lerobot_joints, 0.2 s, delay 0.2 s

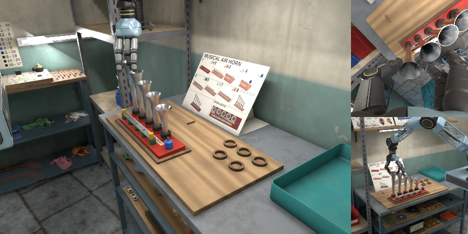R joints -69 50 -50 94 43 58 132, 634 417 288, -1 -1 -100, -62 -79 1, 36, tips 0 -30 174, 30 98 175, 0 30 178, -30 95 176. Torso joints 709. Base. Camera 211 -592 523, 48 77 -42, 84 -54 -4
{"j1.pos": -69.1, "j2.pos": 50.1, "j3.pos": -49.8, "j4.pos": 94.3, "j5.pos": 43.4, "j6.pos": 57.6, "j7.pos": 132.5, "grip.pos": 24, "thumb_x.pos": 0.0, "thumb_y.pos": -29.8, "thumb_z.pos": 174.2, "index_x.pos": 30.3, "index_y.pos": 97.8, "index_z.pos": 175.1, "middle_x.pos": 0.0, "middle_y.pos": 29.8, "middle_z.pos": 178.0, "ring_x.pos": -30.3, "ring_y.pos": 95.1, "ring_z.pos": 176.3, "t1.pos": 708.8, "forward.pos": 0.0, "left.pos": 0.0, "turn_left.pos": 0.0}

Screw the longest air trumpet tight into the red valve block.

{"j1.pos": -71.0, "j2.pos": 51.7, "j3.pos": -52.6, "j4.pos": 94.1, "j5.pos": 46.6, "j6.pos": 59.4, "j7.pos": 146.5, "grip.pos": 12, "thumb_x.pos": 0.0, "thumb_y.pos": -22.8, "thumb_z.pos": 172.2, "index_x.pos": 30.3, "index_y.pos": 95.4, "index_z.pos": 175.9, "middle_x.pos": 0.0, "middle_y.pos": 5.6, "middle_z.pos": 170.1, "ring_x.pos": -30.3, "ring_y.pos": 95.0, "ring_z.pos": 175.5, "t1.pos": 708.8, "forward.pos": 0.0, "left.pos": 0.0, "turn_left.pos": 0.0}
